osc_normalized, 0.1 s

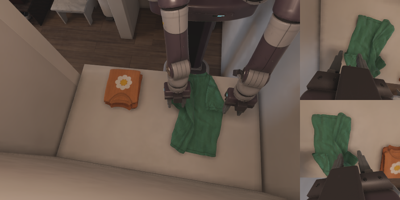R 489 -61 179, 21 2 -98, 15 -99 1, 45. L 494 162 176, 20 0 -98, -2 -100 -1, 45. Base. Camera 740 -66 916, -32 -14 -94, -14 99 -9

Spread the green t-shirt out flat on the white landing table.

[0.005, 0.000, 0.001, 0.005, -0.001, -0.005, 0.05, 0.004, 0.000, 0.000, -0.002, -0.009, 0.006, 0.05, 0.000, 0.000, 0.000]
